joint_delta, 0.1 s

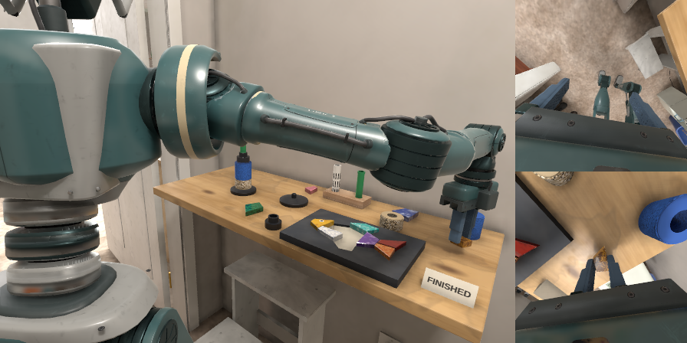R joints 121 112 -116 66 -101 88 107, 175 -743 45, 0 0 -100, 49 -87 0, 23. L joints 108 61 -98 130 -78 91 -109, 340 220 172, 0 0 -100, 4 -100 0, 110. Torso joints 408. Base. Camera -443 -354 357, 96 8 -28, 9 -100 1

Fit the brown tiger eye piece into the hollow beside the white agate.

R475539563597482548487493 L500500500500500500500500 B500500500
